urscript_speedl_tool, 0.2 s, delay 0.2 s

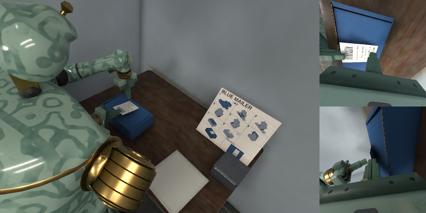R -150 702 647, 65 25 72, -16 97 -20, 0. L -110 679 741, 11 99 -9, 67 -1 74, 0. Base. Camera 1532, 6 71 71, 100 -8 0

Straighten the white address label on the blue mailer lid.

speedl(in_tool([-0.001, 0.005, 0.000, 0.00, 0.00, 0.00]), a=5) # right
rq_move(255) # right
speedl(in_tool([-0.017, -0.004, 0.070, 0.01, 0.06, -0.02]), a=5) # left
rq_move(255) # left
set_base([0.000, 0.000, 0.00])
